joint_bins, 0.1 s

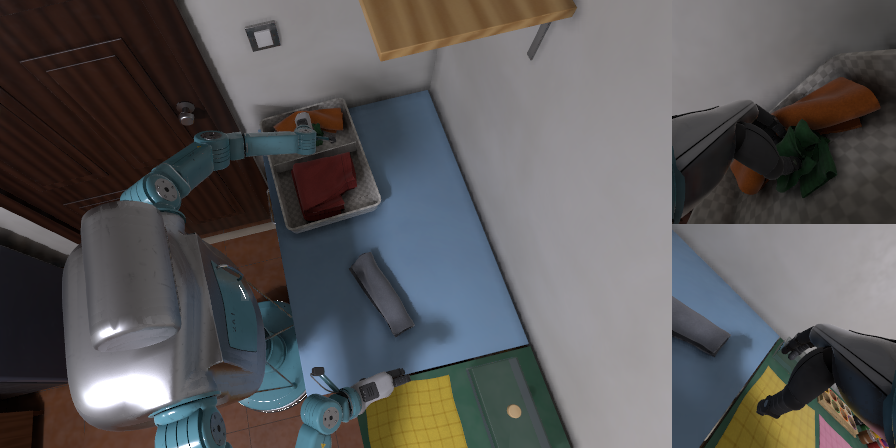R joints 10 63 -36 138 3 -66 67, 406 -262 963, 27 0 -96, 96 0 27, 80, tips 15 -1 124, 21 94 126, 4 94 125. L joints 31 48 -40 65 5 -78 108, 451 607 832, 6 25 -97, -4 -97 -25, 26, tips 15 -24 124, 21 -65 127, 3 -65 126. Torso joints 382. Base. Camera 363 -256 2044, 5 37 -93, 95 -32 -7

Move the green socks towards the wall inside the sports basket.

128 128 128 128 128 128 128 214 128 128 128 128 128 128 128 128 128 128 128 128 129 128 127 128 160 128 130 128 128 124 126 129 125 126 128 128 128 128
